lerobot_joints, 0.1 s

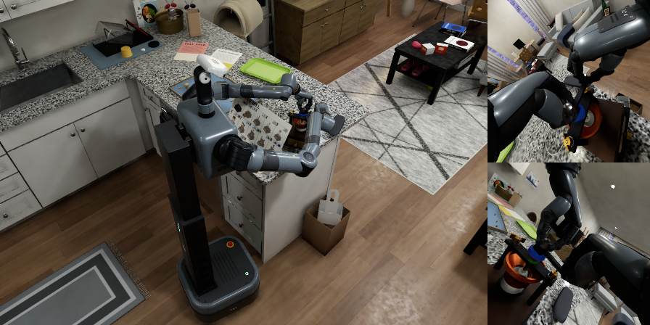R joints 61 27 -60 72 91 -18 -27, 709 109 211, 29 49 -82, 42 71 57, 0, tips 17 37 123, 24 48 123, 6 56 125, -14 43 56. L joints 44 45 -41 99 36 -75 48, 665 173 223, -1 0 -100, -100 3 1, 15, tips 18 -32 123, 25 -61 124, 6 -65 124, -13 -40 62. Torso joints 840. Base. Camera -353 -1154 1494, 31 63 -71, 89 -46 -2
{"right_j1.pos": 60.7, "right_j2.pos": 27.2, "right_j3.pos": -59.9, "right_j4.pos": 71.8, "right_j5.pos": 91.0, "right_j6.pos": -18.1, "right_j7.pos": -27.4, "right_grip.pos": 0, "right_thumb_x.pos": 17.1, "right_thumb_y.pos": 36.7, "right_thumb_z.pos": 123.1, "right_index_x.pos": 23.6, "right_index_y.pos": 48.3, "right_index_z.pos": 123.0, "right_middle_x.pos": 5.6, "right_middle_y.pos": 56.4, "right_middle_z.pos": 124.8, "right_ring_x.pos": -13.5, "right_ring_y.pos": 42.6, "right_ring_z.pos": 56.4, "left_j1.pos": 43.5, "left_j2.pos": 45.4, "left_j3.pos": -41.3, "left_j4.pos": 99.5, "left_j5.pos": 36.3, "left_j6.pos": -75.2, "left_j7.pos": 47.8, "left_grip.pos": 15, "left_thumb_x.pos": 17.8, "left_thumb_y.pos": -31.8, "left_thumb_z.pos": 122.5, "left_index_x.pos": 24.8, "left_index_y.pos": -60.9, "left_index_z.pos": 123.6, "left_middle_x.pos": 5.6, "left_middle_y.pos": -65.2, "left_middle_z.pos": 124.0, "left_ring_x.pos": -13.2, "left_ring_y.pos": -40.4, "left_ring_z.pos": 62.4, "t1.pos": 840.0, "forward.pos": 0.0, "left.pos": 0.0, "turn_left.pos": 0.0}

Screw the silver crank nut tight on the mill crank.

{"right_j1.pos": 60.5, "right_j2.pos": 26.8, "right_j3.pos": -59.4, "right_j4.pos": 71.2, "right_j5.pos": 91.7, "right_j6.pos": -18.1, "right_j7.pos": -28.6, "right_grip.pos": 0, "right_thumb_x.pos": 17.4, "right_thumb_y.pos": 46.3, "right_thumb_z.pos": 119.8, "right_index_x.pos": 23.6, "right_index_y.pos": 46.2, "right_index_z.pos": 121.6, "right_middle_x.pos": 5.6, "right_middle_y.pos": 44.1, "right_middle_z.pos": 117.7, "right_ring_x.pos": -13.4, "right_ring_y.pos": 42.6, "right_ring_z.pos": 56.3, "left_j1.pos": 44.7, "left_j2.pos": 49.7, "left_j3.pos": -39.3, "left_j4.pos": 96.5, "left_j5.pos": 56.9, "left_j6.pos": -64.7, "left_j7.pos": 15.6, "left_grip.pos": 0, "left_thumb_x.pos": 17.8, "left_thumb_y.pos": -46.8, "left_thumb_z.pos": 117.5, "left_index_x.pos": 23.9, "left_index_y.pos": -54.5, "left_index_z.pos": 121.5, "left_middle_x.pos": 5.6, "left_middle_y.pos": -57.1, "left_middle_z.pos": 120.7, "left_ring_x.pos": -13.2, "left_ring_y.pos": -40.4, "left_ring_z.pos": 59.4, "t1.pos": 840.2, "forward.pos": 0.1, "left.pos": 0.0, "turn_left.pos": 0.0}
